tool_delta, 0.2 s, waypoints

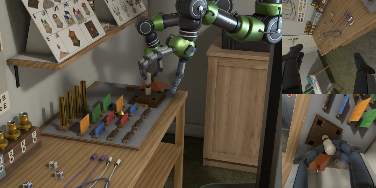R 31 655 1862, -21 98 -3, -96 -22 -19, 17, tips 0 -19 146, 12 16 147, -12 15 146. L 54 447 1269, -64 71 -31, 64 71 31, 126, tips 0 75 145, 12 -74 147, -12 -74 147. Base. Camera 790, 0 37 93, 100 0 0

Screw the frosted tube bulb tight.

R503502500502475619485t500507497i500496499m500497499 L500500500500501501500 B500500500
